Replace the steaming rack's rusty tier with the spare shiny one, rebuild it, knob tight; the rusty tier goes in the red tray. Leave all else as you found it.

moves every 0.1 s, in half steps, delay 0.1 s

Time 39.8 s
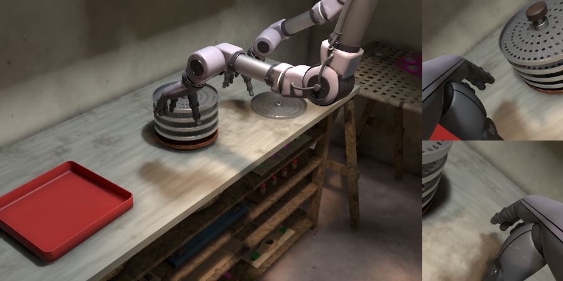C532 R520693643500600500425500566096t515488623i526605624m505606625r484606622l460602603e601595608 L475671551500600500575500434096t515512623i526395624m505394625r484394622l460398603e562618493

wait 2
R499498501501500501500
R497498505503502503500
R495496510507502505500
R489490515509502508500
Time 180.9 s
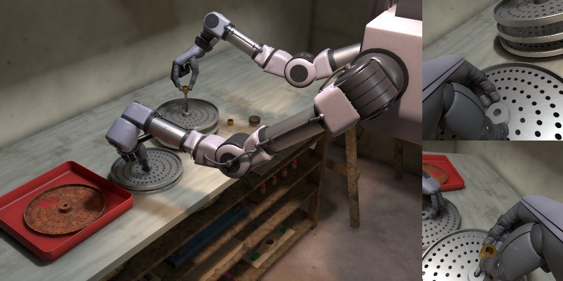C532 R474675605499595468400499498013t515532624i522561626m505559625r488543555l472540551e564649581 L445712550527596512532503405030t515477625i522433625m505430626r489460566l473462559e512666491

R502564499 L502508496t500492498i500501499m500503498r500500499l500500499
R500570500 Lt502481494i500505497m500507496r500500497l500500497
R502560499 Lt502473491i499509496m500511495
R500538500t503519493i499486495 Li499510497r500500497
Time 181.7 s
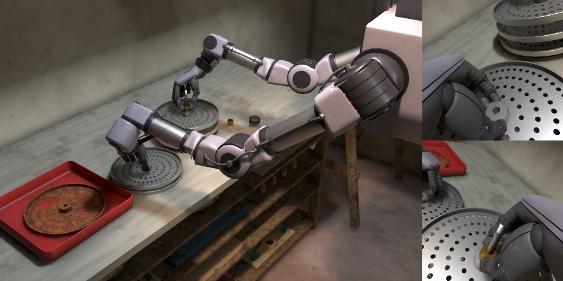C532 R474692605500595468400499498013t515532624i522561625m505559624r488543555l472540551e566653580 L445713550527596512533503405022t515473623i522434625m505436624r489460561l473462555e512667491

Rt502513496i499491497m500496499 L502502499
Rt501505499i500497499m500499500 L502482499r500499498l500499498
Rt500499500i500501500m500501500 L502456499
L499424498t504479493i499514495m500507497r500499498l500499498
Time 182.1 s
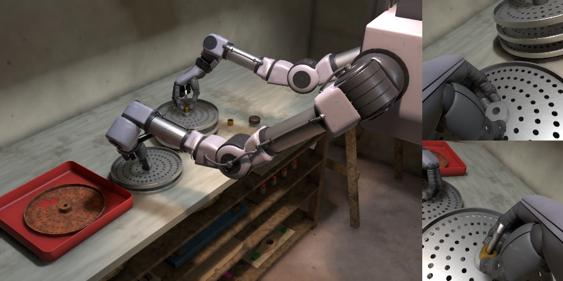C532 R474692605500595468400499498014t514531624i522561626m505559625r488543555l472540551e566653580 L445710550527596512533502405022t514472623i522434625m505436624r488459558l473461553e512667491

Ri500501500m500501500 L498404501t503484496i499511497m500504499
Rt500499500m500501500 L501396509t504481495i499512496m500506498r500499499l500499499
R500496500t500497500i500503500m500503500 L510400520t504478493i499514495m500507497
R500478503t500493500i501507500m500509500r500499503l500499502 L524416544t504475492i499515495m500508497
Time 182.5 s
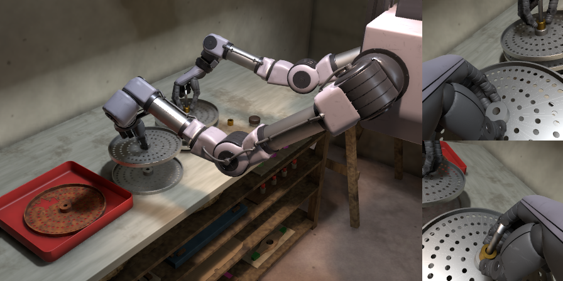C532 R474692605500595468400499498018t514529624i522563626m505560625r488543555l472540551e566653580 L446690551527596512533503406023t514473624i522434625m505436624r488458556l472460551e511665491

R500462510t501491500i501510500m500511500r500497506l501498505 L535436566
R501462539t501490500i501511500m500513501r500497506l501497506 L542442578t504473491i498518495m500511497
R504468566t500489500i501511500m500512501r500498506l500498505 L543440580i498518494m500511496
R525482576t500489500i501511500m500512500r500500505l500499504 L543442580
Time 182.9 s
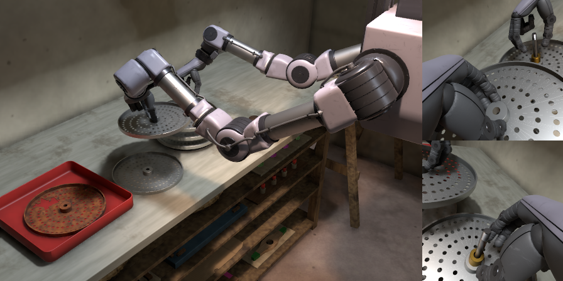C532 R474685611500595468400499498040t515519624i523574626m505573625r489540561l473538556e566650583 L453676565527596512533502406022t515472624i522434625m505436625r488457556l472460551e513661502

R551496564t500491500i501509500m500509500 L542446578
R575510542t500495500r500500502 L550464582
R588516523i500502500 L551484587
R596520517 L551494591
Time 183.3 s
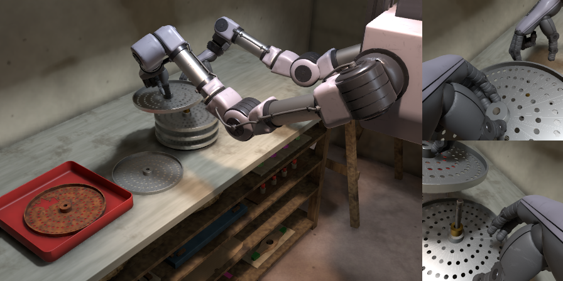C532 R486684623499595468400499499060t515509624i524584626m505584625r489540566l473537559e571653592 L463666583527596512532502405022t514472624i522435625m505436625r488457556l472460551e518655516

R595520518 L549498588
R592524518 L543502577
R585534515 L535506561
R556558509 L519518536
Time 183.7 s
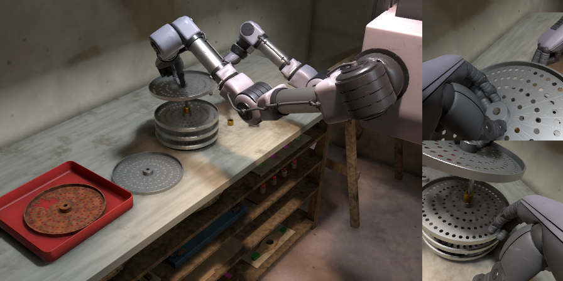C532 R507689627499595468400499499060t515509624i524584626m505584625r489540566l473537559e585669593 L473666602527595512532502405022t514472624i522435625m505436625r488457556l472460551e526649527

R524576502 L505526511
R507578500 L497518500
R500566500 L499504498
R500550503
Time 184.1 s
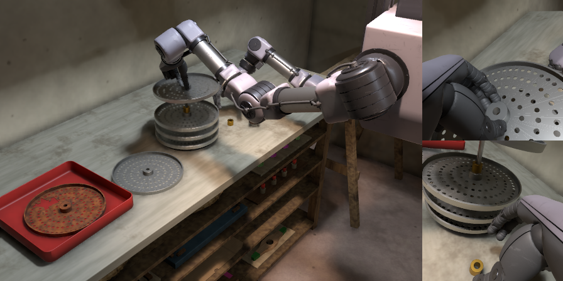C532 R512705628500594467400499498060t515509624i524584626m505584625r489540566l473537559e593676593 L474670604527596512533502405022t514472624i522435625m505436625r488457556l472460551e528649529

R498532501
R500516500
R499506498
Lt505473491m500510496
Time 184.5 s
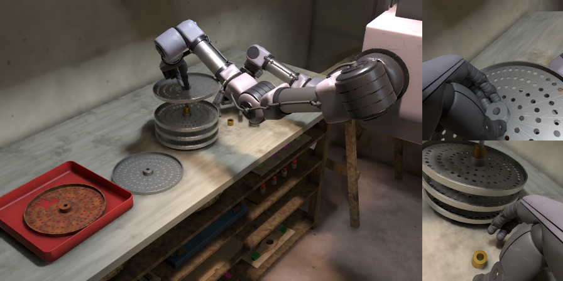C532 R512711628500595467400499498060t515509624i524584626m505584625r489540566l473537559e594677592 L474670604527596512533502405022t514472624i522435625m505436625r488457556l472460551e528649529

hold
R500502500t500503500i500499500m500498500
R501512494t500506500i500496500m500495500 L498500501
R499522488t500509500i499492500m500491500 L496502501
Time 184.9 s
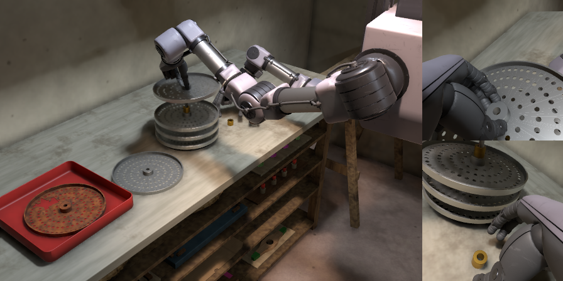C532 R512711628500595468400499498058t515510624i524584626m505583625r489540566l473537559e594677592 L474670604527596512533502405022t515473624i522435625m505437625r488457556l472460551e528649529

R499526488t500511500i499490500m500489500 L496504501
R501524494t500511500i499489500m500489500 L497506500
R500516500t500510500i499489500m500489500 L500510500
R500506500t500510500i499489500m500489500 L500516500
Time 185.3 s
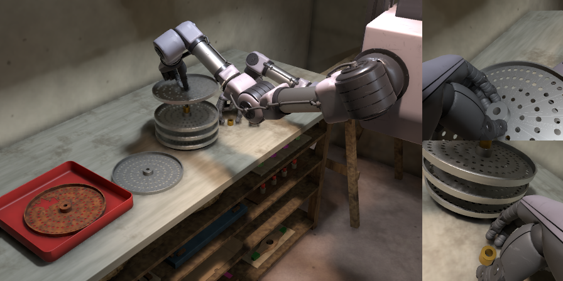C532 R512717626500595467400499498034t515522624i523572626m505571625r489540566l473537559e595679590 L473672604527596512533502405022t515473624i522435625m505437625r488457556l472460551e528649529

Rt500510500i499489500m500489500 L500526500
Rt500510500i499493500m500495500 L500538500
Rt500503500i499494499m500495500 L502548499
Rt501504498m500498499 L500550500
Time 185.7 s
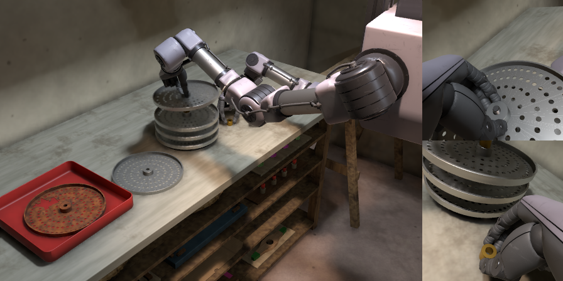C532 R512717626499595468400499498015t514531625i522563626m505561626r489540566l473537559e595679590 L473679605527595512533502405022t515473624i522435625m505437625r488457556l472460551e528651528

Rt502514494i499489496m500492496r500500498l500501498 L500542500
Rt503525489i499486494m500489494r500500497l500500497 L502530499
Rt503524491i499487495m500491496 L500514500
Rt503518494i499490496m500493497r500500497l500500498
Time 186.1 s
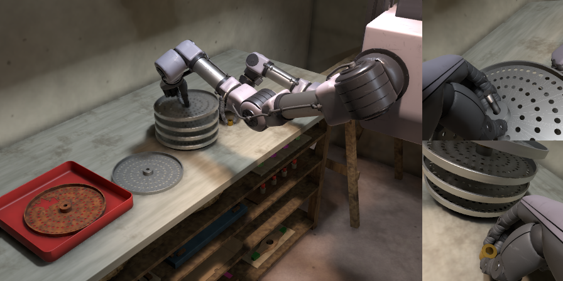C532 R512717626499595468400499498013t514532623i522561625m505559624r489540564l473538557e595679590 L474687604527596512533502405022t516473624i522435625m505437625r488457556l472460551e529654527

Rr500500497l500500498
R500502500l500500498
R500498500t503520493i499488496m500492496r500500497l500500498 Lt503479493i499514495m500507497
R500478500t503519494m500493497l500501498 Lt501493498i500505498m500502499
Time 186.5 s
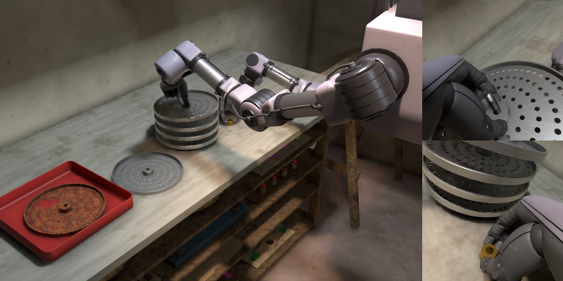C532 R512717626500595468400499498013t515532624i522561625m505559624r489540560l473537554e595679590 L473687605527596512533503405022t516473624i522435625m505437625r488457556l472460551e529654527

R500454500t502517494i499489496r500501497l500501498 L501498502t500501500i500499500m500499500
R498426501l500501498
R498408501r500501498 L500494500i500499500m500499500
R498398501t503518494i499488496r500501499l500501499 L496476498t501500500m500499500
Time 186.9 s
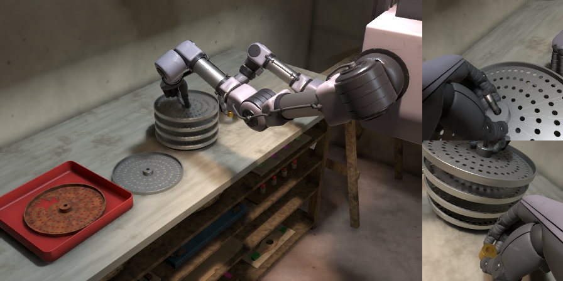C532 R512705626499595468400499499013t514532623i522561625m505559625r488541557l473539552e594678590 L474687605527596512533502405026t515475624i522433625m505436625r488457556l472460551e529654527

R497398500t503521492i499487495m500491496r500501499l500501499 L488460497t500502500i500497500m500497500
R488398494t504524491i499485495m500490495r500502499l500501499 L456458487t500506500i501494500m500493500r500501503l500501502
R472408486t504525490 L427470471t499508500i501491500m500490500r500502506l501502505
R444432471l500501500 L423484445t499510500i501490500m500488500r500503507l501502506
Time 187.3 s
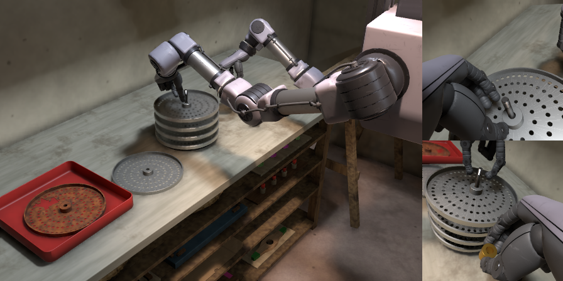C532 R511683625499595468400499499012t514533623i522561625m505559625r488543556l472540551e589673593 L467679603527596512532502405033t516478624i523429625m505431625r488458557l472461552e525650527

R423452459i499484494m500489495 L437496423t500510500i501489500m500488500r500501506l500501505
R417462454 L453508408t500511500i501489500m500488500r500500504l500500504
R414460453t503521492i499485494m500491495 L463514401t500509500i501491500m500490500r500500503
R413464454t504524491i499484494m500489495 L468522402t500506500
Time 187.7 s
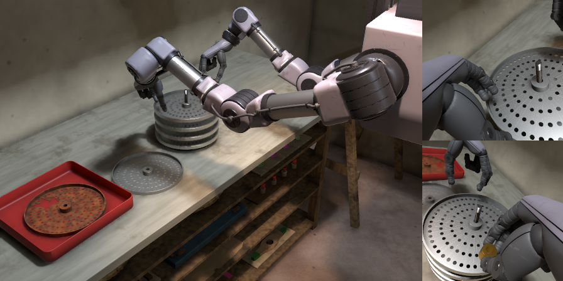C532 R494672616500594467400499498012t514533623i522561626m505559625r488543556l472540551e576662588 L455679585527596512533503406060t515490624i524415625m505416625r489460565l473462558e516650518

R415472458 L472534409
R426484462 L474556420
R441496469 L477574430
R467514482 L480582438
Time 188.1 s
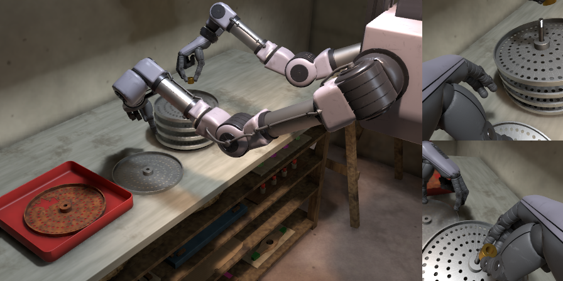C532 R477667607500595467400500498012t515533623i522561625m505559625r488543556l472540551e565649583 L449688566527596512533503405068t515494624i524412625m505411625r489460566l473462559e513659504

R488524494 L481582440
R499520498t503521492i499486495m500491496 L484572447
Rt503516495i499488496m500494497 L486562453
L489544468
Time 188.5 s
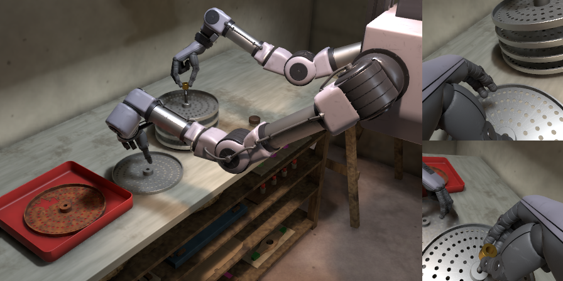C532 R474671605500595467400499498012t514532623i522561625m505559625r488543556l472540551e563647581 L445705553527595512532502405068t515494624i524412625m505411625r489460566l473462559e512665494

L492532479
R501500502 L496516491
hold
hold
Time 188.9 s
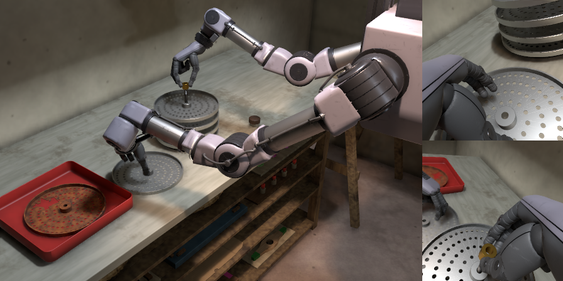C532 R474671605500595468400499498013t515532624i522561625m505558625r488543556l472540551e563647581 L444711549527595512533502405068t515494624i524412625m505411625r489460566l473462559e511666491

hold
L505512504t500496500i500503500m500504500
R500502503 L511524505t500492500i499507500m500507500
R501508502 L511526505t500489500i499510500m500510500
R500512500 L506524501t500489500i499511500m500511500
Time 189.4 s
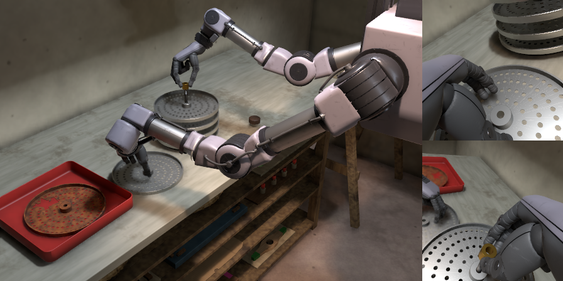C532 R474671606500595468400499498013t515532624i522561625m505558625r488543556l472540551e564647581 L445714550527595512533502405058t515489624i524416625m505416625r489460566l473462559e512667491

R499514498 L502516499t500490500i499511500m500511500
R500516500 L500508500t500490500i499511500m500511500
R500524500 Lt500491500i499511500m500511501
R502532499 Li499511500m500511501
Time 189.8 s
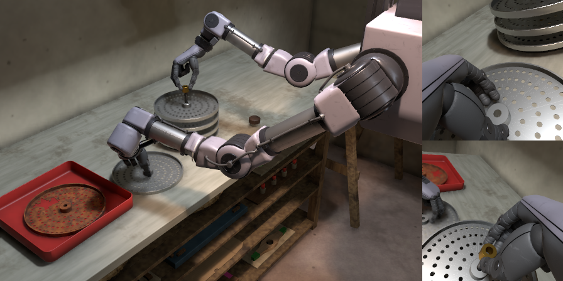C532 R474674606499595468400499498013t515532624i522561625m505558624r488543556l472540551e564648581 L445716550527596512532503405034t515478625i523430626m505429625r489460566l473462559e513667491

R502534499 Lt500502500i499506500m500510501
R501534502 Li500505499m500507499
R501530502 Li500501500m500508499
R502524499t502519493 Lt501485497i500506498m500506497r500500499
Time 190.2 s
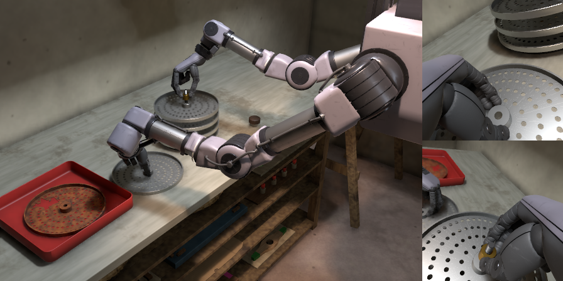C532 R474681606500595467400499498013t515531624i522561625m505558624r488543556l472540551e565651581 L445716551526596513532504405029t514481625i522438625m505434626r489460566l473462559e513667491

R502510499t502518494i499489496m500495498 Lt502473494i499510497m500510496r500500497l500500498
Lt503465489i499514495m500515493
R500502500 Lt504467490r500500497l500500497
Li499518493m500510496r500500497
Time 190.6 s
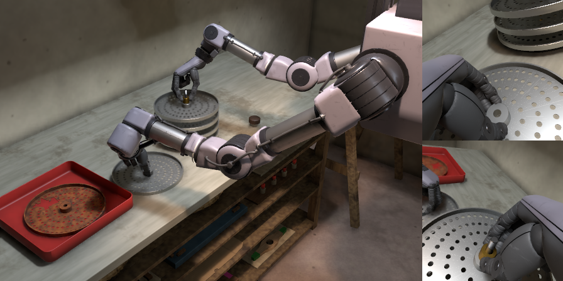C532 R474684605500595468400499498013t515532624i522561625m505558624r488543556l472540551e565652581 L445717550527596512532503405022t514476624i522438625m505439624r489460563l473462557e513667491

L502506499l500500498
Rt501514495i499491497m500496498 L502502499t504471490r500500497l500500498
R500500500t500505499i500497499m500498499 L502484499r500499497l500500498
Rt500499500i500501500m500501500 L502460499
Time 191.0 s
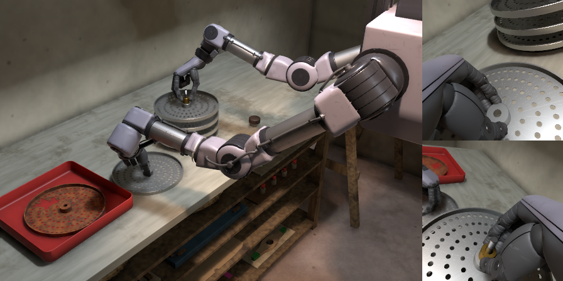C532 R474684605500595468400499498013t515532624i522561625m505558624r488543556l472540551e565651581 L446716550527596512533502405022t514476624i522438625m505439624r489460560l473462555e513667491

R500498500 L497430500t504474492i499517494m500509496r500499498l500499498
Rt500499500i500501500m500501500 L497408500t504480494i499514495m500506497r500499498l500499498
Ri500501500m500501500 L498398501t504477493i499516494m500507496l500499498
R500496500t500497500i500503500m500503500 L501398502t504474492i499517494m500509496r500499499l500499498
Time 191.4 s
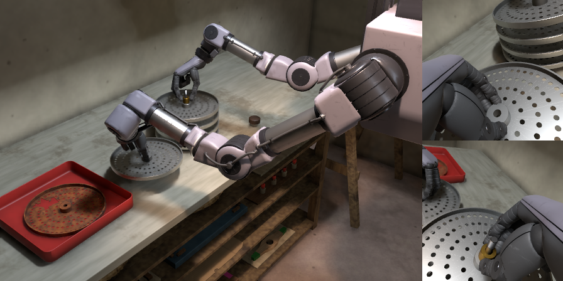C532 R474683605500595468400499498017t515529624i522563626m505560624r488543556l472540551e565651581 L446700550527596512533503406022t514476624i522438626m505439624r488459557l473461552e512667490

R500480503t500493500i501507500m500509500r500499503l500499502 L501398504t504471490i498518493m500510495r500499499
R500462510t500490500i501509500m500512501r500497506l501498505 L504402512m500510496r500499499l500499499
R499460540t500489500i501511500m500513501r500497506l501497506 L519422540
R505468568t500489501i501511500m500512501r500498506l500498505 L538444569
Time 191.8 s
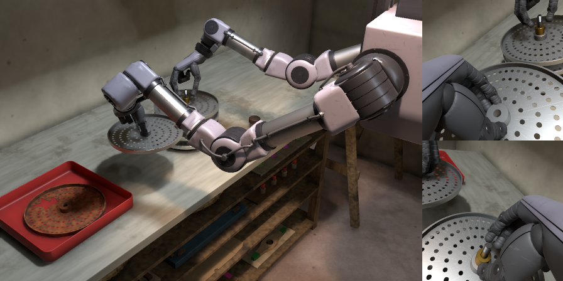C532 R474678607499595467400499498033t515522624i523571626m505570625r488541560l473539554e565650582 L446679551527596512533503406022t514475624i522438626m505439624r488457556l472460551e509662492

R533482573504496499500t500488500i501511500m500512500r500500505l500499504 L548458586
R560496555510494500500t500488500i501511500m500512500 L548462586
R580512526513492501500t500488500i501511500m500512500r500500502 L547464582
R593518509514490502500t500488500i501511500m500511500 L545468583
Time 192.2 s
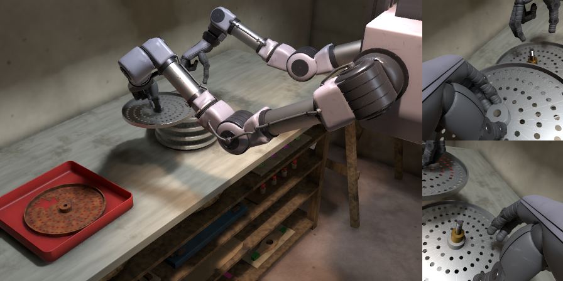C532 R483675621500596472400499495062t515508624i524585626m505585625r489540565l473537559e567648590 L456670570527596512533502405022t514475624i522438626m505439625r488457556l472460551e513659506

R596520502516490501500t500493500m500508500 L545478586
R596520502514490499500 L549490588
R590530502514490499500 L548496586
R587542501513490501500 L548498586t506472491i498519493
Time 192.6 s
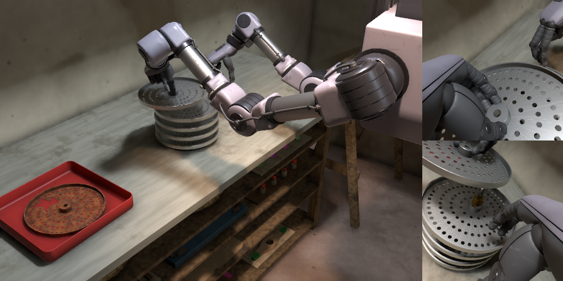C532 R504680623500599484401498488080t514499624i525594626m505594626r489540566l473537559e579666587 L466666589527595512533502405022t514475624i522438626m505439625r488457556l472460551e520653520

R578556503512492499500 L540502572
R573568502512494499500 L532508558
R567572501509494499500 L516518533
R562570500507492500500 L505524511
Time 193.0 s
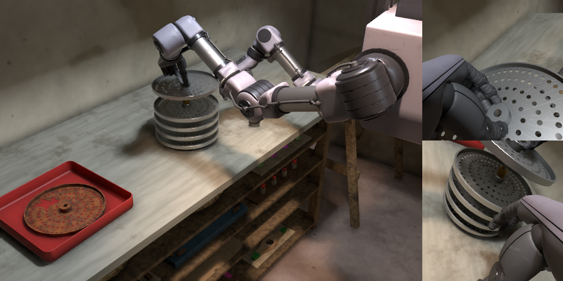C532 R521693624500600493402499482080t514499624i525594626m505594625r489540566l473537559e593679584 L474667604527595512532502405022t515475624i522437626m505439624r488457556l472460551e527648529

R554560500508494501500 L500518500
R546550502507496500500
R530540501504496499500
R514530502503498500500
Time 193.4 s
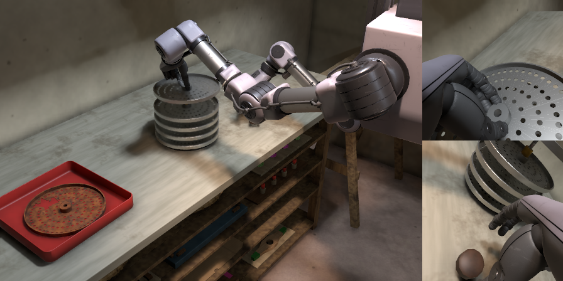C532 R532705624500600499402500478080t514499624i525594626m505594625r489540566l473537559e607688582 L474670604527595512533502405022t515475624i522437626m505439624r488457556l472460551e528649529

R504516502
R500504500
hold
hold
R501512494t501503500i500498500m500497500 L497498502
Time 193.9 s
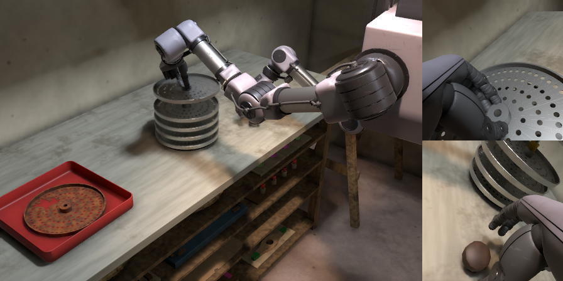C532 R533708625500600500403500478080t514499624i525594626m505594625r489540566l473537559e610689581 L474670605527596512533502405022t515475624i522437626m505439624r488457556l472460551e528649529

R500524490t501507500i500495500m500493500 L494500505t503472491
R500526490t500510500i499492500m500490500 L497502502
R499522496t500511500i499490500m500489500 L498506501
R500516500t500511500i499490500m500489500 L501512502
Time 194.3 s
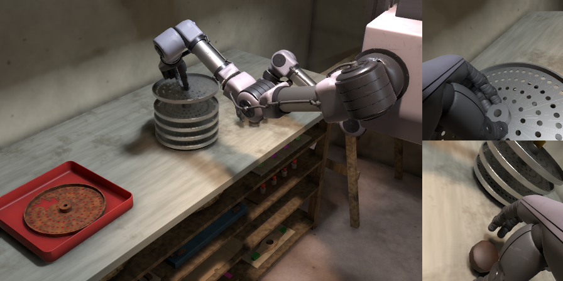C532 R534712623500600500403500477068t515505624i524589626m505588626r489540566l473537559e611690579 L473671605527596512533502405022t515475624i522438626m505439625r488457556l472460551e527648529

R500508500t500511500i499490500m500489500 L500516500
Rt500510500i499490500m500489500 L500520500
R500500500t500509500i499489500m500489500 L500524500
Rt500497500i499494500m500494500 L500522500
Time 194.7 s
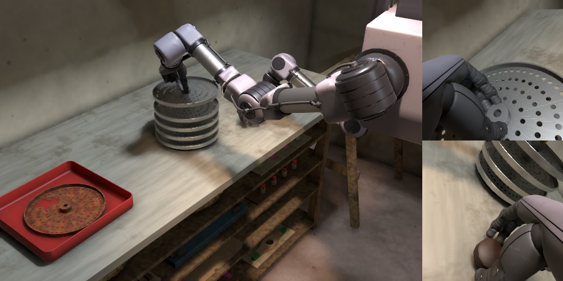C532 R534714623500600500403500478043t515518625i523576626m505574626r489540566l473537559e611690578 L473674605527596512532502405022t514475624i522438626m505439625r488457556l472460551e528650529

Rm500500499 L500518500
Rt501511498i500495499m500495498r500500499l500500499 L500510500
Rt502524495i499490497m500490496r500500497l500500498
Rt502527493i499488496m500488496l500500497
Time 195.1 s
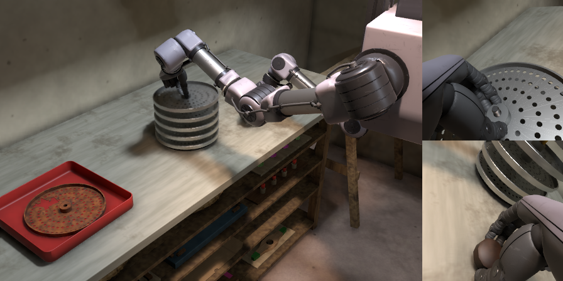C532 R534714623500600500403500478038t515517625i523570626m505570625r489540566l473537559e611690578 L473678605527596512533503405022t514475624i522438626m505439625r488457556l472460551e528651528

Rt501520496i499489497m500490497r500500497
R500496500t501519496r500500497l500500498 L500500500t503478494i499515495m500507497
R498478501l500500498 Lt501493499i500505499m500502499
R495456504500496500500r500500497l500500498 L500498500t500501500i500499500m500499500
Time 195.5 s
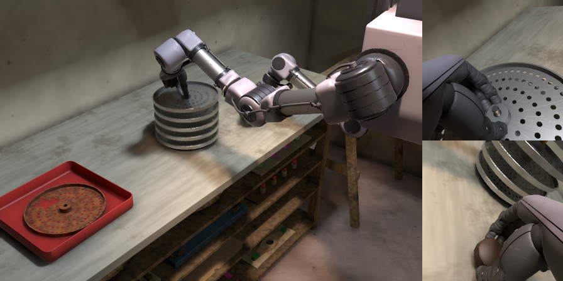C532 R534714623500600500403500478035t515520624i523570625m505569625r489540562l473537556e611690578 L473678605527596512533503405022t514475624i522437626m505439625r488457556l472460551e528651528

R481438511500484500500
R465424520500470500500t502521495r500501497l500501498 L498494501i500499500m500499500
R453420527500460500500t502524494i499488497m500489496l500501498 L498478501t500501500m500499500
R445418530500454500500t502526493i499486496m500487495r500501498 L492462499t500503500i500498500m500497500
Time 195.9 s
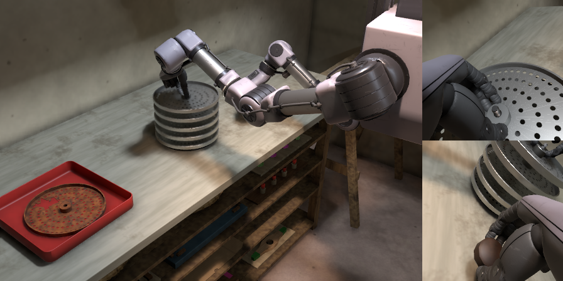C532 R530702625500600500406500466035t515520624i523570625m505569625r489540559l473537554e604685585 L473678605527596512533502405026t514477625i522435626m505438625r488457556l472460551e528651528

R445418530500452500500t502528492r500501498l500501498 L463462490t501505499i501492499m500492500r500501503l500501502
R443418531500452500500 L435468475t501506499i501489499m500489500r500502506l500501504
R445420530500456503500r500501499l500501499 L434478454t501507500i501488500m500488501r500503507l500501505
R447422529498458504500 L449486433i501492500m500491500r500501506l500501505
